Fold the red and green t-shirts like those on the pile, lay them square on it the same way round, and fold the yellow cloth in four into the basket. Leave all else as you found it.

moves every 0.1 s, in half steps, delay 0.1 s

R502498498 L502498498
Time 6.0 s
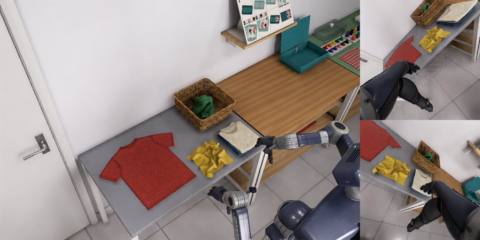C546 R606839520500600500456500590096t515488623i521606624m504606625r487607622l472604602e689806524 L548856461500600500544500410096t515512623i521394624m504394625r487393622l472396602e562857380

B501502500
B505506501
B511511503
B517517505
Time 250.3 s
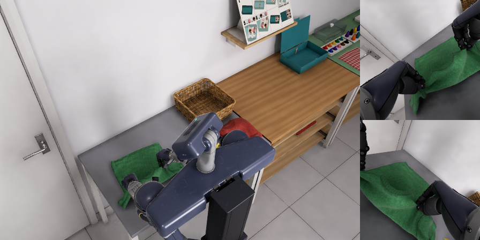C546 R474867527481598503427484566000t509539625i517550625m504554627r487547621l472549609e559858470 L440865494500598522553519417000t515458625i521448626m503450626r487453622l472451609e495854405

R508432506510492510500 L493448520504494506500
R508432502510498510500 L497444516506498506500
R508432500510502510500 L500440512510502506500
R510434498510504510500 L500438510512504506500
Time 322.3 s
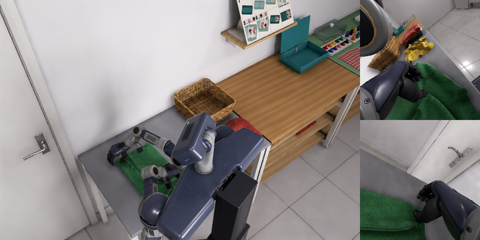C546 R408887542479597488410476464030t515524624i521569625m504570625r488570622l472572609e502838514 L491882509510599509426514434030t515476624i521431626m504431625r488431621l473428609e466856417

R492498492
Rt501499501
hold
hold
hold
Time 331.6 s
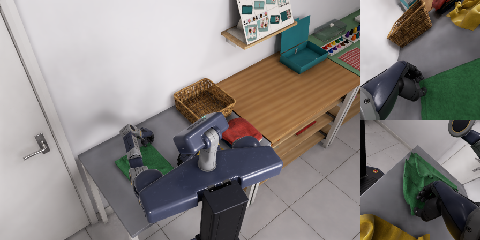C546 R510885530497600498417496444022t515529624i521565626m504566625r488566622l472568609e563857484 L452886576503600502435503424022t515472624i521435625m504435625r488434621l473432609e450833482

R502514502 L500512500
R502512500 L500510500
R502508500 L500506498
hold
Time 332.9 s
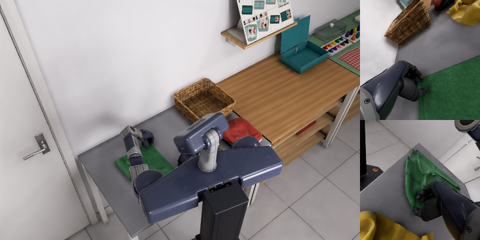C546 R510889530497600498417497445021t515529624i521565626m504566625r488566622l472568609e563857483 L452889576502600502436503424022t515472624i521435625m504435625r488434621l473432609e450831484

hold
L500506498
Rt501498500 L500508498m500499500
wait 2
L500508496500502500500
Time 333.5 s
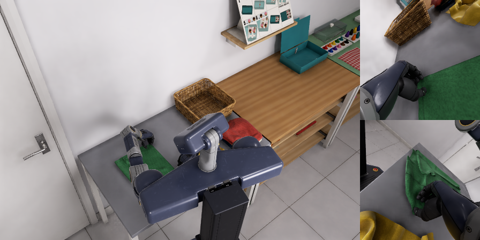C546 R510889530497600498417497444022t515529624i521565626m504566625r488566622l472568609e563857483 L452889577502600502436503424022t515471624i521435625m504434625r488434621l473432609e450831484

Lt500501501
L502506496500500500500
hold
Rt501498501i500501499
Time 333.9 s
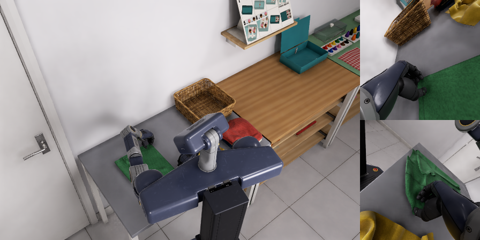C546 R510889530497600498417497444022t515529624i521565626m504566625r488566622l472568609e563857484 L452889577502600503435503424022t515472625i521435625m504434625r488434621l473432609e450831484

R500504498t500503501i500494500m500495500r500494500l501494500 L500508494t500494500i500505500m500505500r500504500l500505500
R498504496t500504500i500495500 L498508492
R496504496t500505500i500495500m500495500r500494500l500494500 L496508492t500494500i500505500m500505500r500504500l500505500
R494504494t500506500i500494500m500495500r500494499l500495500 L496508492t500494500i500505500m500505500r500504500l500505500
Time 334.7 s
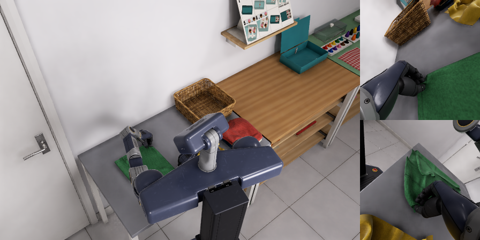C546 R508889529497600498417497445001t514538625i521553626m504554626r488552622l472554610e563857483 L450889575502600503435503424001t514461625i521445627m504445626r488443621l472445609e450833482

R496504496t501506500i500493499m500494500r500494500l500494500 L496508492t501493499i500508498m500506499r500504500l500505500
Rt501503499m500494499 Lt501497499i500504499m500506499r500504500l500505500
Rt501507498m500498499 Lt501495498m500502499r500507500l501504500
Rt501517495i499492497m500497498 Lt501487495i499509497m500504498r500506500
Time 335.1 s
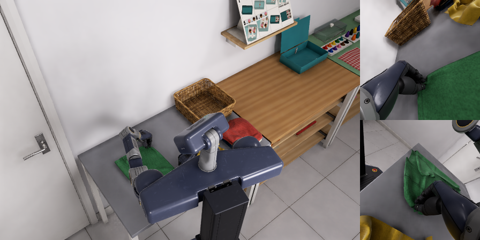C546 R508888529497600498417497445000t515537626i521550626m504549625r488547622l472549610e563857483 L450889575502600503435504424000t514461626i522445627m504448626r488449622l472450609e450833482

Rt502525491i498488495m501496497 Lt502478492i498513495m501505497
R500504496t503527489i498487494m501495497 L500506494t503474489i498515494m501507496r500502500
hold
Lm500507497
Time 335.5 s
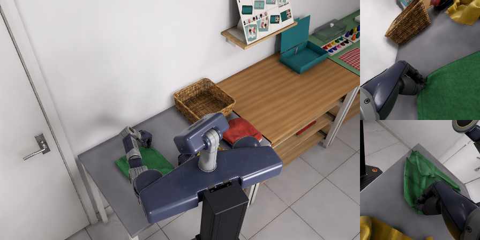C546 R508889529497600498417497445000t513540625i520550625m504550625r488547622l472549610e563857483 L450889575502600503435504424000t514460625i521446626m504447625r487453622l473451609e450833482

R500504498
Ri500485494
hold
hold
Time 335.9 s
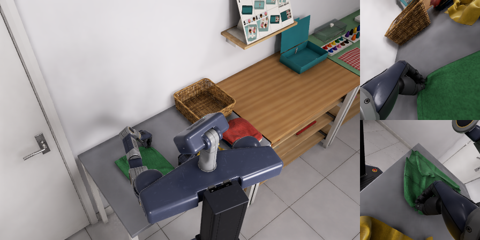C546 R508889529497600498417497445000t514541625i522550626m504550625r488547622l472549610e563857483 L450889575502600503435504424000t514460625i521446626m504447626r487453622l473451609e450833482

hold
R498500496502500500500 L498504494500500498500
R496494494506500500500 L496502492502500496500
R492482488512500500500 L494496490504500492500
R489470484518500501500 L490488490508500488500
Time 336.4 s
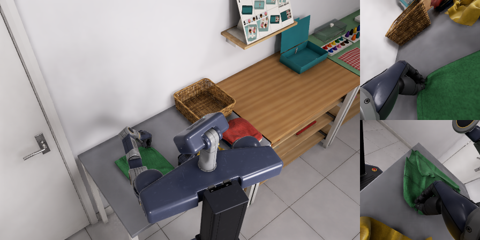C546 R507888529497600501417498445000t514542625i522550626m505549625r488547622l472549610e563857481 L450888574504600504435506424000t514460625i521446626m503447626r487453622l473451609e449834481

R483464479520502501500 L488482488511500486500
R479462477518502501500 L487480485511500484500
R477464475516500499500 L487482485511500484500
R475466475514500497500 L485484485511500486500
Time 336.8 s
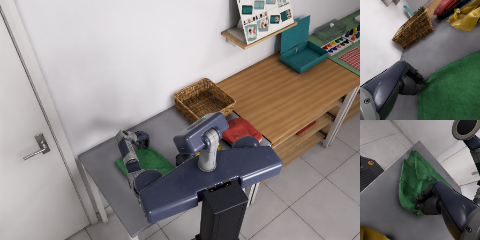C546 R503880525497599515416506446000t514543624i522550626m505548624r488547622l472549610e564858478 L447885572515598512437518425000t514460625i521446626m503447626r487453622l473451609e448837477

R473470475512502496500 L484486487510500488500
R471472473512502496500 L484486487508500488500
R469476471510502496500 L485490485508500488500
R467480469508502496500 L485492485508500490500
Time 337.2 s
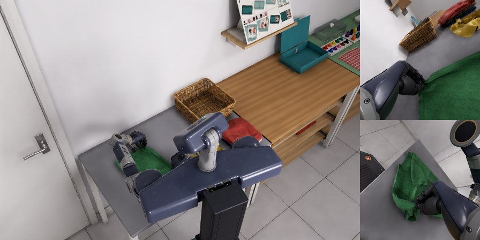C546 R497873520500597525416514447000t514543624i522550626m505548624r488547622l472549610e563858478 L444882570524595519439529427000t514460625i521446626m503447626r487453622l473451609e447839475

R465488469508502494500 L485494485508500488500
R463496469508502494500 L485496485508500488500
R463502467506502494500 L487502485508500490500
R463504467504502494500 L485502485508500490500
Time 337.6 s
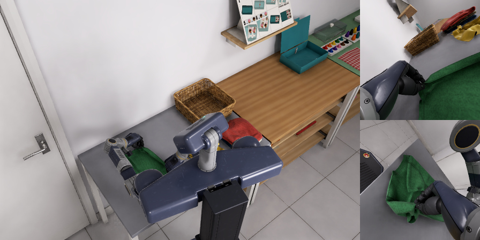C546 R489871513505595530416520450000t514543624i522550626m505548624r488547622l472549610e561857480 L441881567531592525442539429000t514460625i521446626m503447626r487453622l473451609e446840473

R463506467504502494500 L487502485508500490500
R465508467504502494500 L488500488506500490500
R465510469504502494500 L488502488506500490500
R465510469504500494500 L488502488506500492500
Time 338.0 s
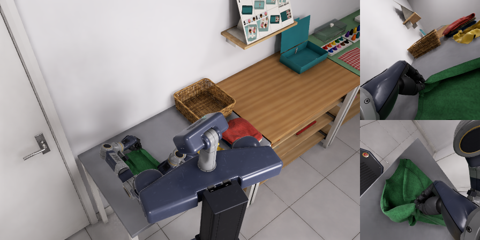C546 R481873507510594533416526452000t514543624i522550626m505548624r488547622l472549610e557856483 L438882565538587530445547431000t514460625i521446626m503447626r487453622l473451609e444840472

R465510469504500496500 L488502488506500492500
R465512469504500496500 L488502490506500492500
R465514469502502494500 L490502490504500494500
R467514471498502494500 L492502490504500494500
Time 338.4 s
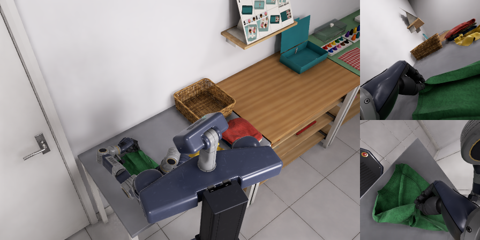C546 R473876500514592536417531453000t514543624i522550626m505548624r488547622l472549610e551855486 L435882563543584534448554434000t514460625i521446626m503447626r487453622l473451609e442839472

R467516471496500494500 L492502490504500494500
R467518473496500492500 L492502492504500494500
R471518475496500492500 L494502492504500496500
R477516479494500494500 L496502494504500496500
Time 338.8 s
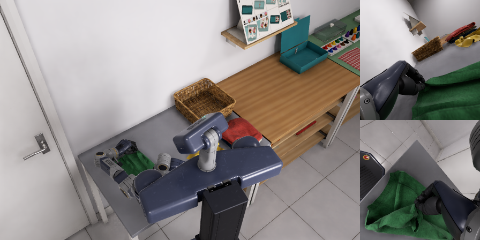C546 R465880494521592533420536453000t514543624i522550626m505548624r488547622l472549610e544852488 L433883561547580537451559436000t514459625i521446626m503447626r487453622l473451609e440838472

R485510483 L498500494
R492506492498500498500 L500498496
R498502496 L502498498500500500500
hold
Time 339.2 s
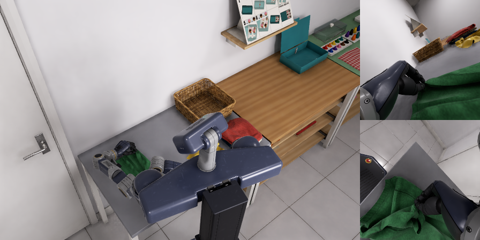C546 R462882491524592531420537452000t514543624i522550626m505548624r488547622l472549610e541851489 L432884561548579538451560436000t514459625i521446626m503447626r487453622l473451609e439837472

L502498498
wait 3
R504500498 L504498498
L506498498
R504498500
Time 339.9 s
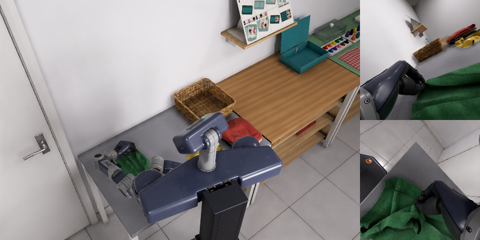C546 R463882491524592531420537452000t514543624i522550626m505548624r488547622l472549610e541851488 L432884561548579538452560436000t514459625i521446626m503447626r487453622l473451609e439837472

hold
hold
R502500498
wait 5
Lt503476491i499514495r500499500l499499500
L502496498498500502500t502487495i500506497m501500498r499493501l499494501
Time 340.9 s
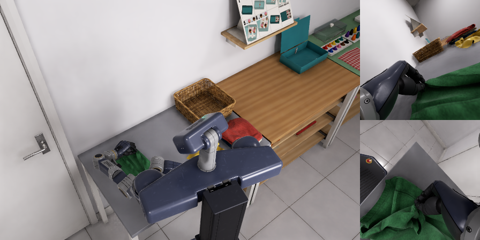C546 R463882491524592531420537452000t514543624i522550626m505548624r488547622l472549610e541851488 L433884561548579538452560436000t514459625i521446626m503447626r487453622l473451609e439838472

L500496498496500504500t501504499i500494499m501491500r499483502l498486501
L500496496496500506500t501514499i500488499m500489499r500482500l500485500
L500496496496500506500t500516500i499487499m500488500r501487500l501486500
L500496496494498508500m500493500r501494499l501492499
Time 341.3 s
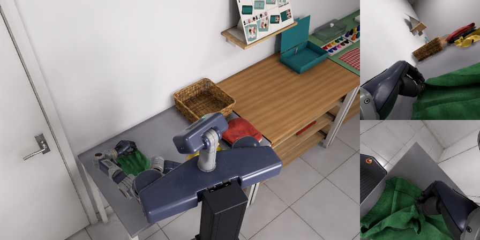C546 R463882491524592531420537452000t514543624i522550626m505548624r488547622l472549610e541851488 L432883560545582535449556434020t515470624i521435625m504435625r487434622l472434610e440838471

L500496496494498508500t500504500i500497500
L500496496494500508500
L498496496494500508500
L498496496494500508500
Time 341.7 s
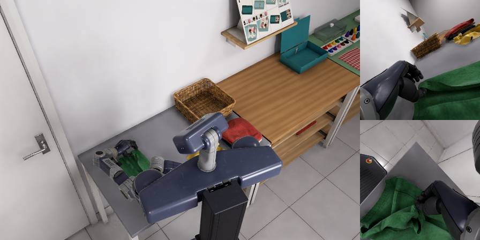C546 R463882491524592531420537452000t514543624i522550626m505548624r488547622l472549610e541851488 L431883560541586532447550432027t515474624i521432625m504432625r488432622l472431609e441840470

L498496496494500508500
L500496496494500508500
L500496496494500508500
L500498498496500506500
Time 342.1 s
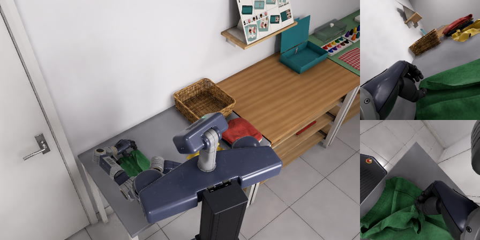C546 R463882491524592531420537452000t514543624i522550626m505548624r488547622l472549610e541851488 L430883559536589527444544429027t515474624i521432625m504432625r488432622l472431609e442840469

L500498498498500504500
L500498498498500502500
hold
L502496498
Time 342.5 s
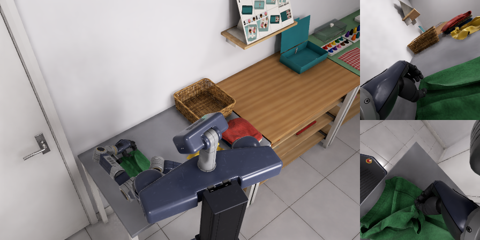C546 R463882491524592531420537452000t514543624i522550626m505548624r488547622l472549610e541851488 L430883559534591525444541428027t515474624i521432625m504432625r488432622l472431609e441840469

hold
hold
hold
Rt504521491i497486494 L502494498500498502500
R502498498500502498500t503512495i498494498m500502500r499505500l499505500 L498488496498496504500
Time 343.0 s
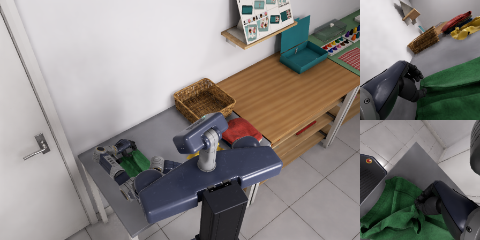C546 R463882491524592531420537452000t513544624i521551626m505549624r488547622l472549610e541851488 L429882558533591526444541428027t515474624i521432625m504432625r488432622l472431609e442841469

R500498498t503495499i500507500m499511501r499513500l499513501 L496482492496492506500
R498498498502502496500t503482501i502515501m500513501r499520500l500520500 L491476486494488508500
R498498496502500496500t503480501i501517499m500516501r500516500l501515500 L487472481492484510500
R498498496502500496500t501486501r501509500l501506499 L483470479490480510500
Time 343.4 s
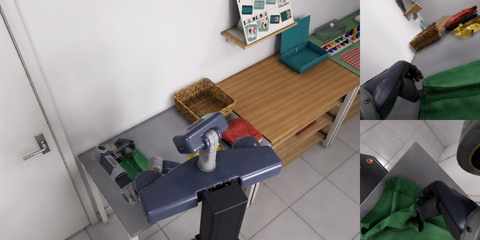C546 R462882491527591532421539453019t515529624i521564626m504563626r487566622l472567610e539850489 L427878556526594524448534422027t515474624i521432625m504432625r488432622l472431609e444844465

R498498496t500495500i500504499l501504499 L479472479488478508500
R498498496t500499500 L475476477488478506500
R498498496t500501500 L473480475490478504500
R498498496 L473482473490478504500
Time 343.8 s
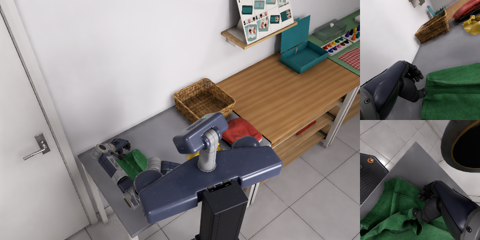C546 R461882490528591532421541453029t515525624i521568625m504568626r488569622l473571609e538850489 L421873551518596520461525411027t515474624i521432625m504432625r488432622l472431609e446847461

R498498496 L473486473490480504500
R498498496 L473486473492480504500
R498496498 L471488473492478502500
R498496498 L471492473492478502500
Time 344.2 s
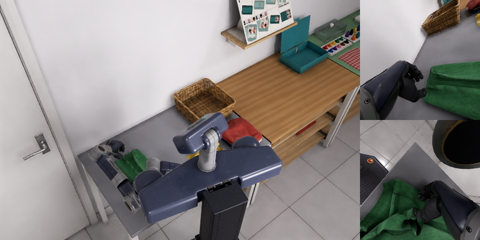C546 R460881490528591532421540453028t515525625i521568625m504569626r488569622l473571609e537849489 L414870545513598515476518405027t515474624i521432625m504432625r488432622l472431609e446848459

R500498496 L473494475494482500500
R500500496 L479494479494484500500
L485496485496488500500
L492498490498494500500
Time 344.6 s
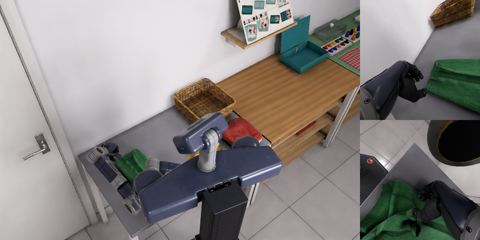C546 R460881489528591532421540453028t515525625i521568625m504569626r488569622l473571609e537849489 L408870540512598513488514402027t515474624i521432625m504432625r488432622l472431609e446849457

hold
hold
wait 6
R502494500
R504488500
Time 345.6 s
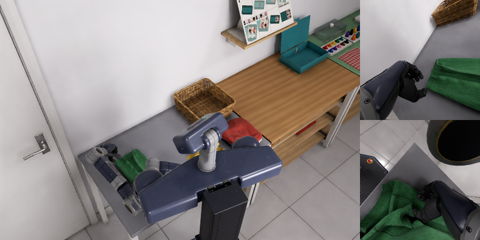C546 R460881489528591532421541453028t515525625i521568625m504569626r488569622l473571609e537849489 L408870540512599513489514402027t515474624i521432625m504432625r488432622l472431609e446849457

R506480502498500502500
R508474502496502504500
R512468506494502504500
R518468511494502506500
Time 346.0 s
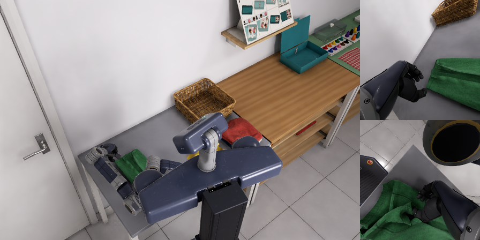C546 R461877490526592530420538453028t515525625i521568625m504569626r488569622l473571609e537849490 L408870540512599513489514402027t515474624i521432625m504432625r488432622l472431609e446849457

R523474515492500508500
R531484517492500508500
R533490521492500508500
R533496523492500506500
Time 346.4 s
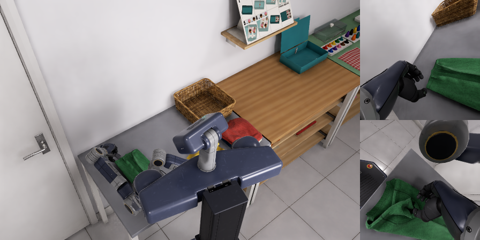C546 R466872493521595524418531451028t515525625i521568625m504569626r488569622l473571609e543851490 L408870540512599513489514402027t515474624i521432625m504432625r488432622l472431609e446849457

R533498523494500506500
R533498523494498506500
R535498521494498506500
R535498521496500506500
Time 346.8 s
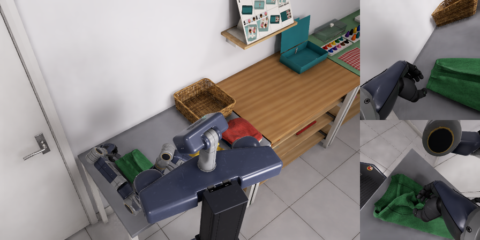C546 R472872499516597519417524449028t515525625i521568625m504569626r488569622l473571609e549854488 L408870540512599513489514402027t515474624i521432625m504432625r488432622l472431609e446849457

R533500521
R531504521498500502500
R527514517
R520526511
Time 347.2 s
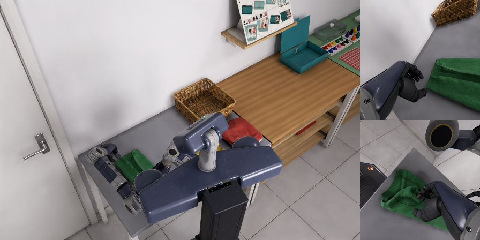C546 R479873503513598517417520449028t515525625i521568625m504569626r488569622l473571609e554855486 L408870540512599513489514402027t515474624i521432625m504432625r488432622l472431609e446849457

R510532506
R502534500
R490526492
R481516483
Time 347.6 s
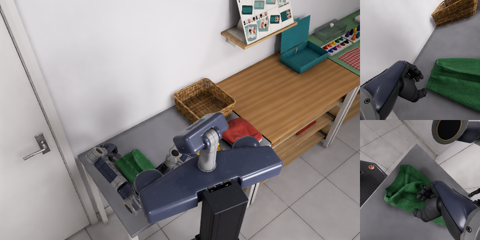C546 R480880504514598517417521449028t515525625i521568625m504569626r488569622l473571609e556856484 L408870540512599513489514402027t515474624i521432625m504432625r488432622l472431609e446849457

R473506479
R469500477
R469498477
R469500479
